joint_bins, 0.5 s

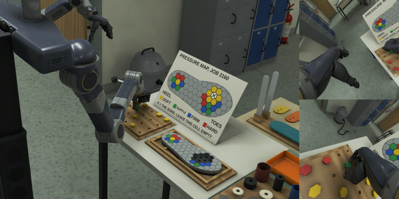R joints -7 29 -27 77 11 -66 3, 538 32 880, 0 0 -100, 86 51 0, 8, tips 19 29 108, 18 61 108, 7 44 66, -10 40 58, -21 40 53. L joints 58 78 -55 112 63 -100 40, 473 251 1170, 0 0 -100, -100 0 0, 96, tips 15 12 123, 21 -106 124, 4 -106 125, -13 -107 122, -28 -104 102. Torso joints 654. Base. Camera -508 -1211 1846, 58 65 -49, 76 -64 6

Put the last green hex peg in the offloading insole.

146 121 134 156 136 106 109 0 128 129 127 128 128 128 128 129 126 127 129 128 128 129 126 128 128 128 128 128 128 128 255 128 128 128 128 128 128 128 128 128 128 128 128 128 128 128 128 128 128 128
